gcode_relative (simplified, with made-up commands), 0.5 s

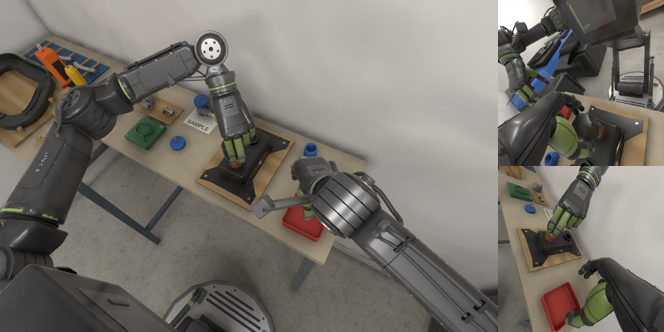R 434 -114 156, 1 0 -100, 82 57 0, 76, tips 15 1 125, 24 93 126, 6 92 125, -10 40 66, -21 39 59. L 479 92 139, 0 0 -100, 66 75 0, 61, tips 15 -9 124, 23 -85 126, 7 -85 126, -10 -40 66, -21 -39 59. Base. Camera 200 -170 664, 41 32 -85, 50 -86 -8

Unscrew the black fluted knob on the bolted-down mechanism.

T1 G91 G1 X-0.1 Y0.3 Z0.1 A0.0 B0.0 C0.0 S76.0
T2 G91 G1 X0.6 Y0.3 Z-1.8 A0.0 B0.1 C0.4 S31.6
T2 M100 (thumb) 0.4 -12.6 0.0
T2 M100 (index) 0.0 11.3 0.0
T2 M100 (middle) 0.0 11.8 0.0
